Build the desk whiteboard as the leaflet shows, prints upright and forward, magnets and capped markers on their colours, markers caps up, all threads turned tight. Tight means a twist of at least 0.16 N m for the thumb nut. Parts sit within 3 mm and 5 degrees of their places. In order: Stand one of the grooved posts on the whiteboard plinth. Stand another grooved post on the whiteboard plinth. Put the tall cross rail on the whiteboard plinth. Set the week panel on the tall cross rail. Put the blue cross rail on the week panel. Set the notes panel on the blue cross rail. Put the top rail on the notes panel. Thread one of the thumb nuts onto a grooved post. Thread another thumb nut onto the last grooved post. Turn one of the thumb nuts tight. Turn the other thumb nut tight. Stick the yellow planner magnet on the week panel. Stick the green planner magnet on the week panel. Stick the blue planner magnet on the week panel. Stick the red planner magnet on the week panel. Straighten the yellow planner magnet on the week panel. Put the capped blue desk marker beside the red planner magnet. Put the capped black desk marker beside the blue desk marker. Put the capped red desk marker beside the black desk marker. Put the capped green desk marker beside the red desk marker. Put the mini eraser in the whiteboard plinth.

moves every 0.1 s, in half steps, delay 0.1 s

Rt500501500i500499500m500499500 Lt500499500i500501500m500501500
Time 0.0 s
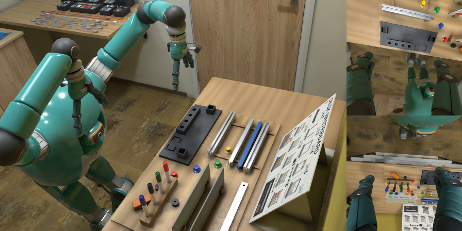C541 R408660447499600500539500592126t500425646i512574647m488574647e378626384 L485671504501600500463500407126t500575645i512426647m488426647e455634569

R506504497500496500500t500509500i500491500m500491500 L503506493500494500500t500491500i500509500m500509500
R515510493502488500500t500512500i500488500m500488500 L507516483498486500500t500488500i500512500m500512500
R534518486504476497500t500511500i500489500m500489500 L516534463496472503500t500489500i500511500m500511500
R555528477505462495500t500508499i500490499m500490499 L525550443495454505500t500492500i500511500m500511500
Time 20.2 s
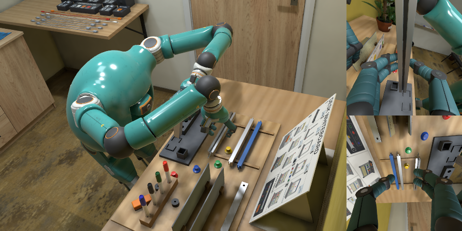C541 R511695448512597521414500550039t500471646i512527647m488527647e436662413 L478688462449537422414481547018t500517645i512482646m488482646e531676578

L497536492493502495500
L500522498498500498500
L500512502
hold
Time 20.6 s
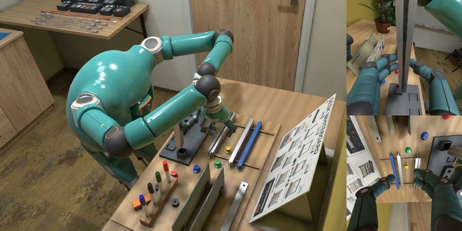C541 R511695448513597521414500550039t500471646i512527647m488527647e436662413 L478694461449536422414484549018t500517645i512482646m488482646e532680577

hold
Lt500477489m500521491
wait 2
L500500498
L500504498500498498500
L502508498500496498500
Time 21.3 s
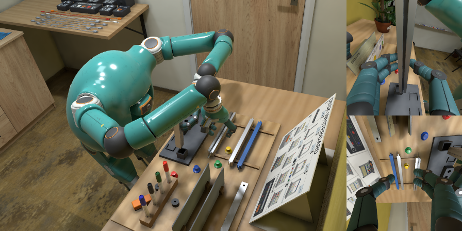C541 R511695448512597521414500550039t500471646i512527647m488527647e436662413 L478694460449536422414484548018t500517645i512482646m488482646e532680577

L501510496500496498500
L501510496500496498500
L499510496500496498500e500486500
L501508494e499488496
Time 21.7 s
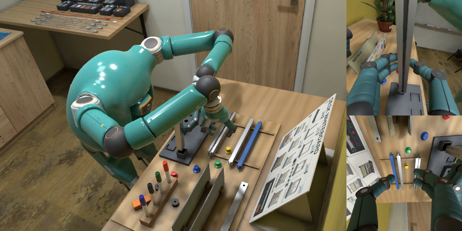C541 R511695448512597521414500550039t500471646i512527647m488527647e437662413 L478696460453537420412486546018t500517645i512482646m488482646e531678577

L501506492
L501506494
L503506495
L502504498498500498500
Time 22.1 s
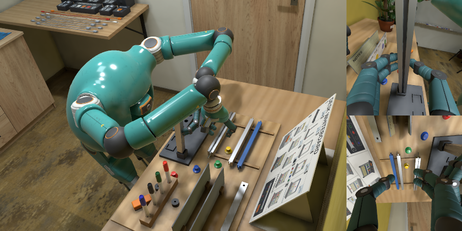C541 R511695448512597521414500550039t500471646i512527647m488527647e436662413 L478698458453537420412486545018t500517645i512482646m488482646e531678575

L500504502496500499500
L499504506494500499500
L497502509491500497500
L496502511491500497500
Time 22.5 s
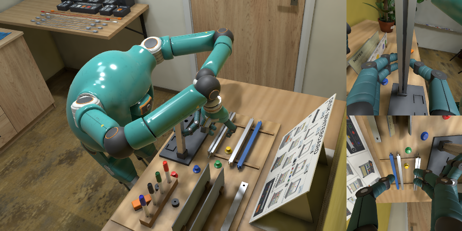C541 R511695448512597521414500550039t500471646i512527647m488527647e436662413 L478699459453534418412489546018t500517645i512482646m488482646e532679577

L498502511491500497500
L498502511491500497500
L496502511491500497500
L496502511491500497500
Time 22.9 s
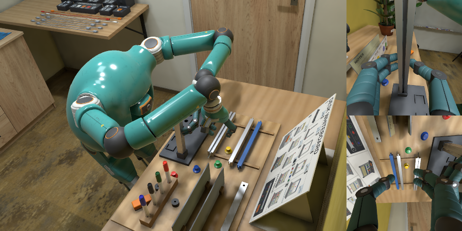C541 R511695448512597521414500550039t500471646i512527647m488527647e436662413 L478699461454530416412494546018t500517645i512482646m488482646e532679580

L496504511492500499500
L498506511492500499500e500514514
L498506511491500497500e500518512
L497506509493500497500e500518510
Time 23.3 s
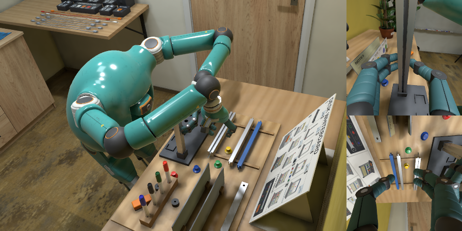C541 R511695448513597521414500550039t500471646i512527647m488527647e436662413 L477700463455526415411498546018t500517645i512482646m488482646e532681582

L497506509494500499500e500520510
L495506509494500499500e500518510
L497510505e501514508
L498510502e501510504
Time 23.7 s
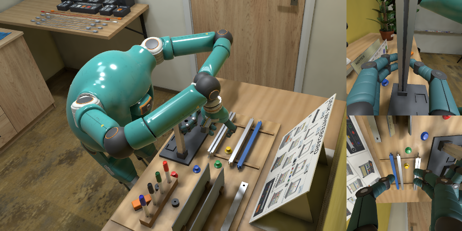C541 R511695448512597521414500550039t500471646i512527647m488527647e436662413 L477702465455522413411501546018t500517645i512482646m488482646e532685585

L498512502500502500500e501508504
L498510502e501508504
L500510500e500510500
L500510500e500508500
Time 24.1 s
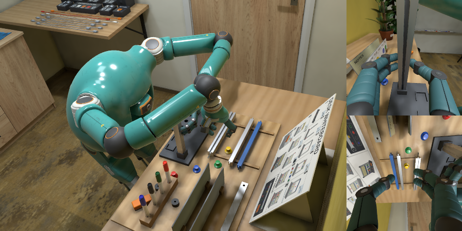C541 R511695448512597521414500550039t500471646i512527647m488527647e437662413 L477704465455522414412502547018t500517645i512482646m488482646e532688585

Le500502502
Le500500500
Le500500500
Le500500500
Le500500500
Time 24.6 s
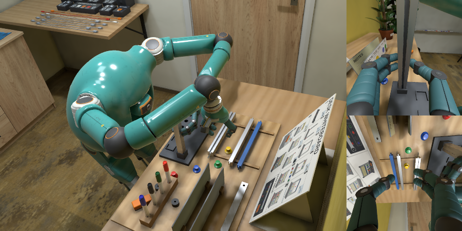C541 R511695448512597521414500550039t500471646i512527647m488527647e436662413 L477705465455522414412502547018t500517645i512482646m488482646e532688585

Le500500500
Rt500502500i500499500m500499500 Lt500485494i500514495m500514495
Rt500508498i500494499m500494499 Lt500496499i500503499m500503499
Rt500503500i500498500m500498500 Lt500501500i500499500m500499500
Rt500499500 Lt500502500i500497500m500498500
Rt500497501i500502500m500502500 Lt500503500i500497500m500497500
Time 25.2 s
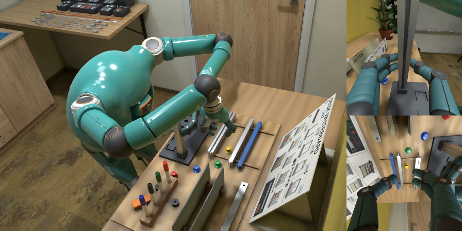C541 R511695448512597521414500550032t500476645i512524646m488524646e436662413 L477705465454522414412502547021t500519645i512481646m488481646e532688585

Lt500505500i500495500m500495500
Ri500501500m500501500 Lt500507500i500494500m500493500
Lt500506500m500495500
Lt500504500
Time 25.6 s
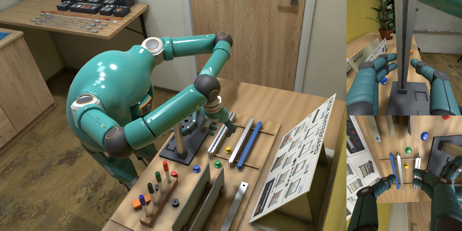C541 R511695448512597521414500550036t500473646i512526646m488526646e436662413 L476705465454522414412502547033t500525645i512475646m488475646e532688585

hold
hold
hold
hold
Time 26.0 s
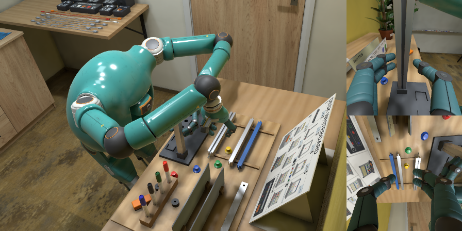C541 R511695448512597521414500550036t500473646i512526646m488526646e436662413 L476705465454522414412502547037t500528645i512473646m488473646e532688585

hold
R500502502 L503500504
R498508511504500497500 L508498513498498500500e497510517
R495520521510500496500 L517494528500498500500e494520535
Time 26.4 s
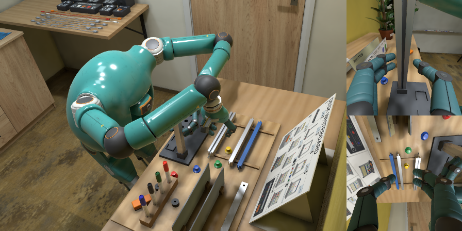C541 R511695448513597522414500550036t500473646i512526646m488526646e436663413 L477705466455522414412502547037t500528645i512473646m488473646e531689587

R492536538515498493500 L530490550504500497500e491526566
R490548552518498489500 L543488568507500495500
R488556565522498486500 L555492576517500491500
R489558567524498488500 L561496573524502486500
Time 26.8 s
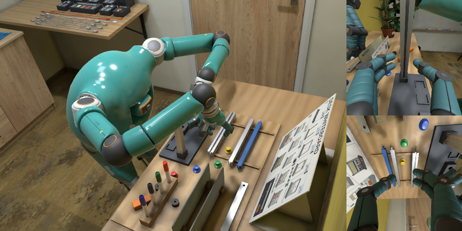C541 R510704458519593533413500550036t500473646i512526646m488526646e432671408 L485704478456527414411502546037t500528645i512473646m488473646e528691603

R490564564524498488500 L566500570528502485500
R493566556520500489500e484546486 L570504568530502485500e480456550
R496566537515500492500e486538490 L574506567530500485500
R497558519510498496500 L575508565528500485500
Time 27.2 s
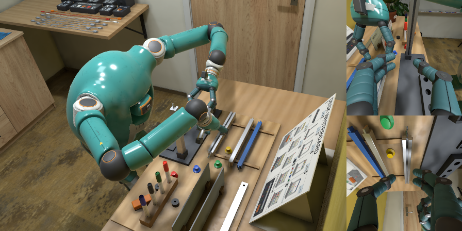C541 R508716471526585546413500549036t500473646i512526646m488526646e429679406 L498704493459547422412502547037t500528645i512473646m488473646e525685613

R497542507 L575510563526500486500
R500522502 L577510562524502486500
R500510500 L575512565524502488500
L574512567524500488500
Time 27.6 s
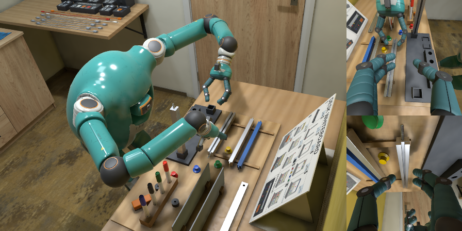C541 R508726473527582550412499548036t500473646i512526646m488526646e428685405 L517707509465567434413502548037t500528645i512473646m488473646e521678620

L573510565522500486500e492480511
L573508565522500486500e493480505
L575508565522500488500e498488500
L573508561522500488500e501492496
